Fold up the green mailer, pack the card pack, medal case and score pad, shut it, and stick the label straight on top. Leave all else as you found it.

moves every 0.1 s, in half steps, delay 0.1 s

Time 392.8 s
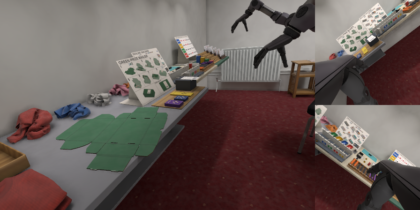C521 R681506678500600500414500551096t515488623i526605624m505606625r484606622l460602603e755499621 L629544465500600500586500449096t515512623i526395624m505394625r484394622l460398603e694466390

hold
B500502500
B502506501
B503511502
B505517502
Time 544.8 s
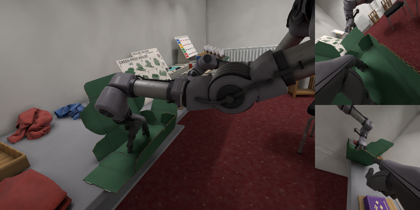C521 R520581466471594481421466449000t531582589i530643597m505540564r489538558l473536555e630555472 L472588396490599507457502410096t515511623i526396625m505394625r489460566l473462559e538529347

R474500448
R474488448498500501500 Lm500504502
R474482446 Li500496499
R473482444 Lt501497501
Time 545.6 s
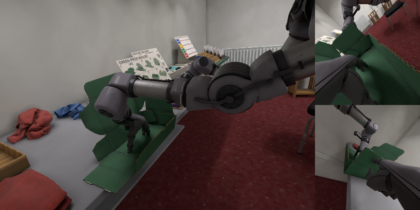C521 R508577444471594481421465449000t531582589i530643597m505540564r489538558l473536555e613568447 L471588396490599507457502410096t515510623i526392623m505394626r489460566l473462559e538529347

R496500486
Ri500502498 Lm500504501
Ri500499503
R504502498i499495507 Lm500504501
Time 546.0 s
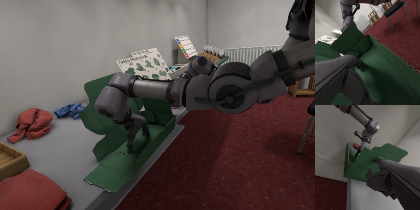C521 R508576442472594481421466449000t531582589i530644596m505540564r489538558l473536555e611569444 L471588396490599507457502410096t515510623i526395624m505394625r489460566l473462559e538529347

Ri499495507
Ri499495506
Ri500500501
Ri500503496
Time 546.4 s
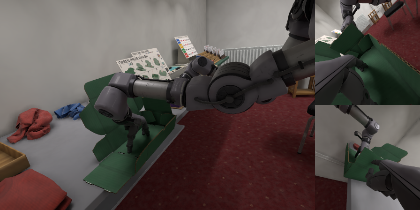C521 R508576442472594481421466449000t531582589i530639602m505540564r489538558l473536555e612569445 L471588396490599507457502410096t515510623i526395624m505394625r489460566l473462559e538529347

Ri501505493
hold
Ri501506493 Lt501498501
hold
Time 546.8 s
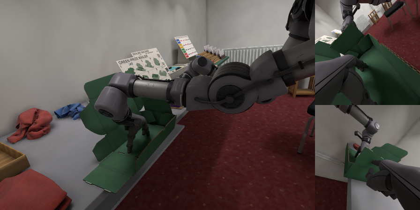C521 R508577442472594481421466449000t531582589i530642599m505540564r489538558l473536555e612569445 L471588396490599507457502410096t515510623i526395624m505394625r489460566l473462559e538529347

Ri501505493
Ri501505493
Ri501505493
Rt500499500i500503495 Lt501497500
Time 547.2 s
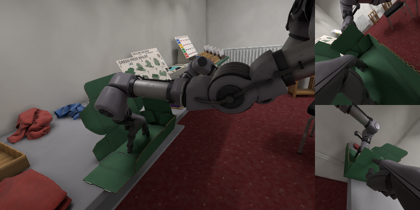C521 R508577442472594481421466449000t531582589i531647592m505540564r489538558l473536555e612569444 L471588396490599507457502410096t515510623i526395625m505394625r489460566l473462559e538529347

Rt499486517i499493509m500498511r500500501 Lt501498500
Rt494455535i497477524m500508538r500500502 Lt501497500
Rt487423534i496468529m500536556r500501505l500501502 Lt501497501
Rt486422517i496469522m500559547r500502506l500501504
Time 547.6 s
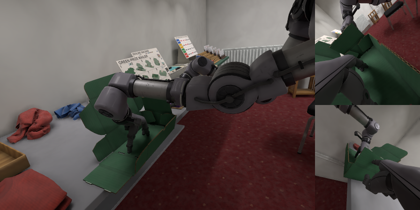C521 R508577442472594481421466449048t523527627i528622616m505558613r489538562l473536556e612569445 L471588396490599507457502410096t515510622i526395624m505394625r489460566l473462559e538529347

Rt489447500m500553523r500502505
Rt495474495i499487506m500532504l500501503 Li500499499
Ri499491504m500516500
Ri499493503r500500501
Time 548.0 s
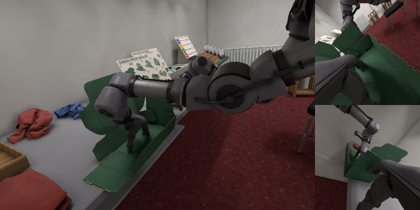C521 R507576442471594481421466449096t515488623i526606624m505604625r489540566l473537559e611569445 L471588396490599507457502410096t516510623i526396625m505394625r489460566l473462559e538529347

Li500497499
hold
Lm500503502
Lt500497501i500498499
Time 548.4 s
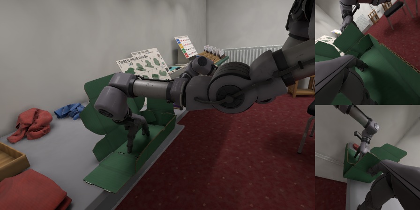C521 R507576442471594481421465449096t515487623i526603625m505606625r489540566l473537560e612569445 L471588396490599507457502410096t516510623i526394624m505394625r489460566l473462559e538529347

Ri500499500
R505506498502498499500t500501501i500498501m500499500 Li500501500m500503501
R501498497501488497500t500504501i500496500m500496500
R497488499503476497500t500508502i499494500m500492500 Lt500498500
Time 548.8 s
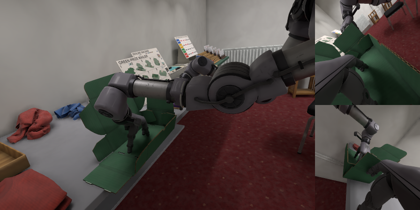C521 R507576442472594480423465447096t515489623i526603625m505605625r489540566l473537560e611568446 L472588396490599507457502410096t515510623i526397625m505394625r489460566l473462559e538529347

R494480501503468497500t500510501i499490500m500490500 Li500497499
R494478501503466497500t500511501i499491500m500489500
R494476501503466497500t500511500i499490500m500490500 Lt500497501i500496499
R493476499503470497500t500510500i499489500m500490500
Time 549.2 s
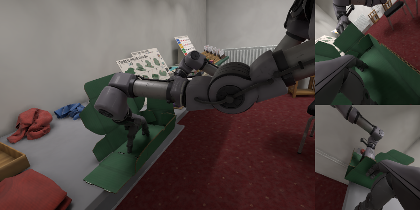C521 R505571442480595476439468428070t515504625i524588626m505589625r489540566l473537560e601563451 L471588396490599507457502410096t515510623i526394624m505394625r489460566l473462559e538529347

R489478490501478497500t500510500i499489500m500490500
R486484478t500510500i499489500m500489500
R486488469t499509500i499490500m500489500 Li500501500
R485488467t499509500i500495500m500495500 Lt500498500
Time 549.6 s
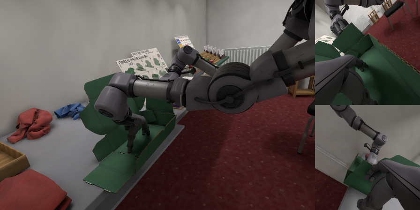C521 R503567439482595474443469424047t515514625i523576626m505577626r489540566l473537560e593561448 L471588396490599507457502410096t515510623i526393624m505394625r489460566l473462559e538529347

R485488467t500503500i500497500m500495500
R485488467t500503500
R484496465i500498500 Lt501497501
R484508465t501508498i500495499m500497499r500500499l500500499
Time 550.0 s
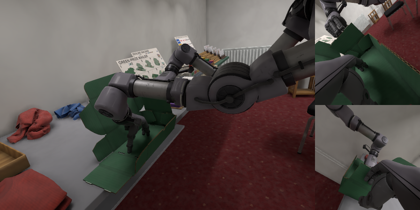C521 R499565432482595475443469424038t515519625i523573626m505571625r489540566l473537560e588561441 L471588396490599507457502410096t515510623i526394624m505394625r489460566l473462559e538529347

R482516464t500503500i500499500m500502500r500501500l500501500
R483516466t500501500i500501500l500500501
R489512476m500504501l500500501
Ri500505501
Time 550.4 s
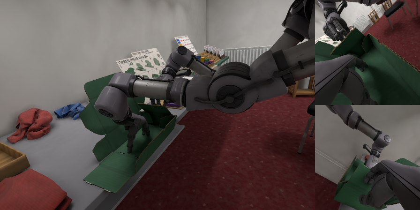C521 R495567426482595474443469424033t515522625i522568625m505572625r489541566l473538560e585561434 L471588396490599507457502410096t515510623i526394624m505394625r489460566l473462559e538529347

Ri501507501r500499500 Lt501498500
hold
Ri501508501
Ri501508501
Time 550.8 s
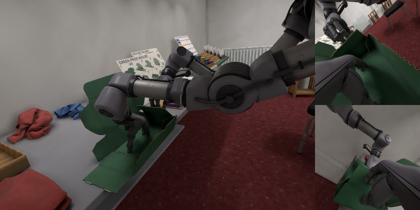C521 R495567426482595475443469424035t515521625i523570625m505573625r489540566l473538560e585561433 L471588396490599507457502410096t515510623i526394624m505393625r489460566l473462559e538529347

Ri501508501m500499500
hold
Ri501507501
hold
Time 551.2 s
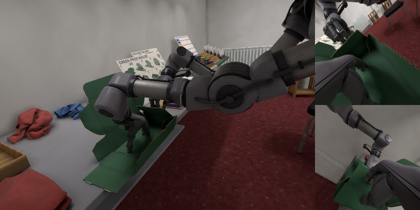C521 R495567426482595475443469424035t515522625i523572625m505572625r489540566l473538560e585561433 L471588396490599507457502410096t515510622i526394624m505394625r489460566l473462559e538529347

Ri501507501
hold
hold
hold
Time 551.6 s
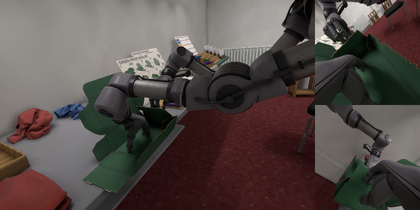C521 R495567426482595475443469424036t515521625i523573625m505572625r489540566l473538560e585561433 L471588396490599507457502410096t515510622i526394624m505394625r489460566l473462559e538529347

hold
Ri500505501
hold
R503508497t500503500i500499501m500497500
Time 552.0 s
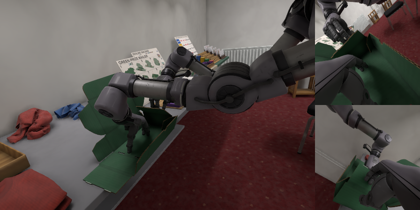C521 R495567426482595475443469424037t515521625i523574626m505572625r489540566l473538560e585561433 L471588396490599507457502410096t515510622i526394624m505394625r489460566l473462559e538529347

R503522497497500503500t500505500i499495500m500495500
R502532495495502504500t500505500i499493500m500495500
R502532495498502501500t500505500i499492499m500495500
R501530493503500497500t500503499i500496499m500498499l500500499
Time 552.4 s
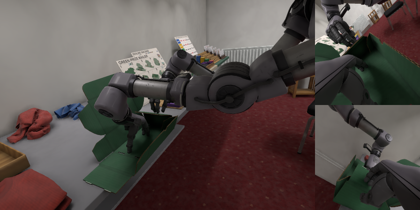C521 R494571424480594472444466425025t515527625i522569626m505566625r489540566l473538560e587562433 L471588396490599507457502410096t515510622i526394624m505393625r489460566l473462559e538529347

R499528494508500494500t501513497i499491498m500494498r500501498l500500498
R503530497513500490500t502521493i499487497m500490497r500500497l500500497 Lt500498501
R505530502516500486500t502525490i499484495m500487496r500500497
R510536507519502485500t502515494i499487496m500490497r500500497l500500498
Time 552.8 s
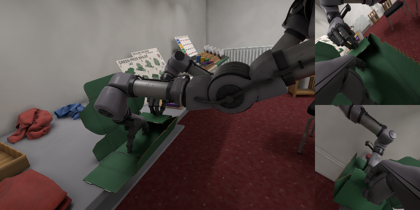C521 R493573423485597479443474422005t516543620i522568625m505558622r489540563l473538557e584561429 L471588396490599506457501410096t516509623i526394624m505393625r489460566l473462559e538529347

R510542507520502482500t501504499i499490498m500495499r500500497l500500498
R510546507524502480500t500496502i499492499m500504503r500500497l500500498
R510548508526502480500t500491503i499494500m500507503r500500497l500500498
R511552510528502479500r500501498l500501498 Lm500506502
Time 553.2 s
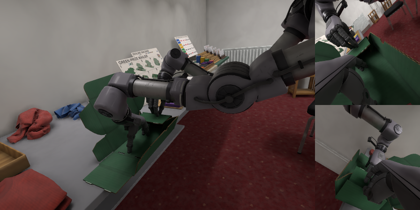C521 R493572423492599489441486420005t516542621i522568624m505557622r489540560l473538555e578559423 L471588395490599506457501410096t516508623i526394624m505392625r489460566l473462559e538529347

R513556514530502478500t500495502i499493500m500503502 Lm500506501
R514556516526502480500r500501499l500501498 Lm500507501
R513536510t500502500i500497500r500501499l500501499
Rt501505499r500501500 Lt500498500
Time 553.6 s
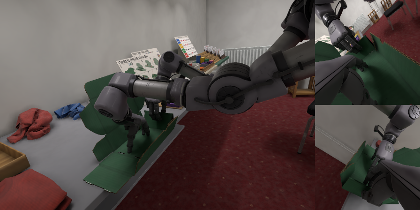C521 R494578426502600502441503420015t515532624i522561624m505564625r488542558l472539553e575557419 L471588396490599507457502410096t516510623i526394624m505394625r489460566l473462559e538530347

R506510499504502498500t501504499r500501499
Rt500503499i500501500m500498499
Rt500501500i500502501m500498500r500500501
Rm500499500r500499502l500499501
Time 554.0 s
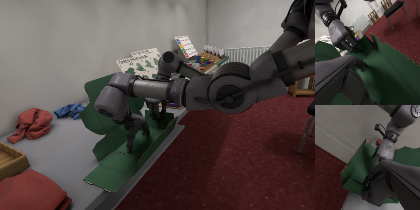C521 R494579426502600503440504420017t515531624i522562625m505564624r488542558l472539553e575557418 L471588396490599507457502410096t516510623i526394624m505393625r489460566l473462559e538529347

Rt501501500r500499503l500499502
Rt501501500i500501500r500499503l500499503
Rt501500500
Rm500499500r500499502l500500502
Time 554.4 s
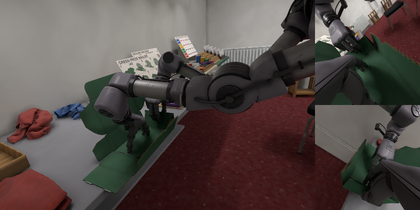C521 R494579426503600504440504420019t515530624i522564625m505564625r489541561l473538556e575557418 L471588396490599507457502410096t515510623i526394624m505393625r489460566l473462559e538529347

Rt501512496i500495498m500494498
Rt502519494i499491497m500491497r500500499l500500499
Rt502519494m500490497
Rt502519493m500489496
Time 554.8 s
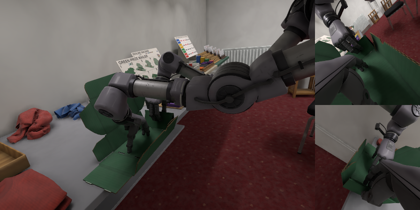C521 R494579426503600504440504420015t515532624i522560624m505564625r489541561l473538555e575557418 L471588396490599507457502410096t515510622i526394624m505394625r489460566l473462559e538529347

Rt503520493m500488496
Rt503522492i500494498m500487495r500501499
R505506502495500502500t503523492i499493498l500501499
R506506504485500511500
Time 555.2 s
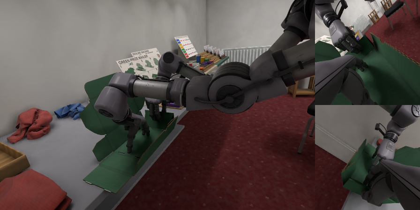C521 R494579426501600502440502420014t515532624i522559624m505564625r488542560l473538555e576557419 L471588396490599507457502410096t515510623i526394624m505394625r489460566l473462559e538529347

R510506507477500517500t503525490m500486494r500500499
R510506507473502519500i499492497l500500499
R507506506473502519500t504525489i499490496m500485493
R506506504473500519500
